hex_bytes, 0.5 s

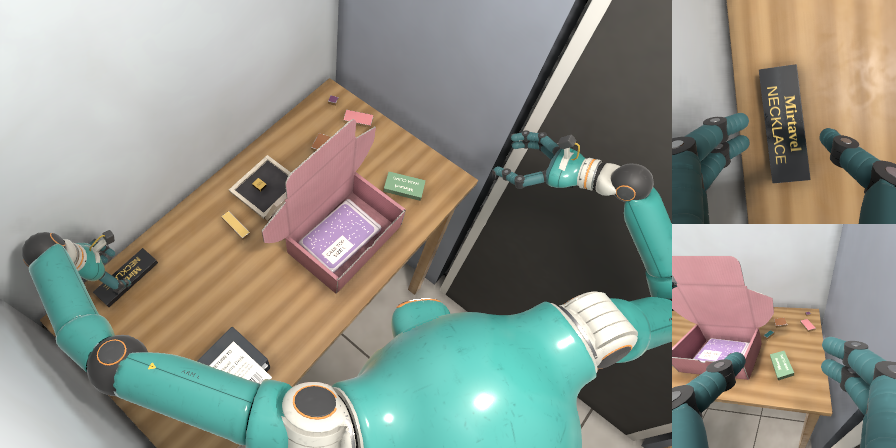R 389 932 664, -77 38 51, 54 -2 84, 71, tips 0 -45 145, 12 43 146, -12 43 146. L -469 1151 493, 20 94 26, 65 7 -76, 66, tips 0 42 145, 12 -40 147, -12 -40 147. Base. Camera 2023, 2 88 47, 100 -3 0

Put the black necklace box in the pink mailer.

8008008008008008007088008008008008008008008008007DD80B9118008008007AC800800800800800800800800800800800800
